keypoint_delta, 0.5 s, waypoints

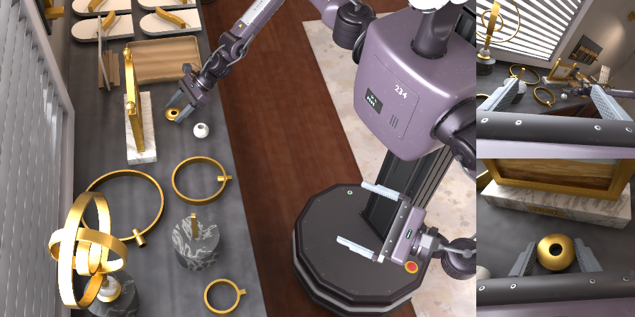R -190 1206 1070, -69 61 -39, -49 0 87, 56. L 242 865 504, -86 8 51, 43 -42 80, 110. Camera 1223, 1 81 59, 100 -1 0

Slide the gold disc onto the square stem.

R518408389506503504510503483 L500500500
